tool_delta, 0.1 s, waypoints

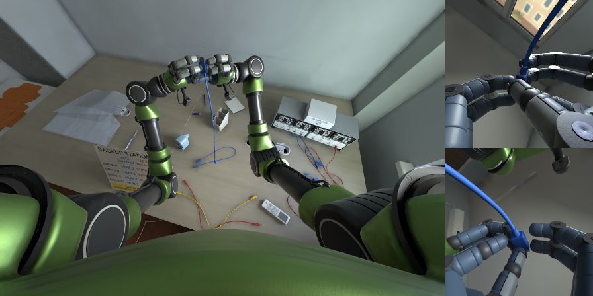R -51 239 352, -40 -61 -68, 87 -48 -9, 25, tips 0 -22 130, 12 20 131, -12 21 131. L -49 227 364, 73 -61 -29, 59 37 71, 4, tips 0 10 128, 12 -12 130, -12 -9 130. Base. Head 0 62. Camera 1626, 0 88 47, 100 0 0

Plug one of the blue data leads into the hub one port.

R501501498500500500501t500499500i500500500m500500500 L500499500500500500496t500496498i500505497m500503499 B500500500 E500500
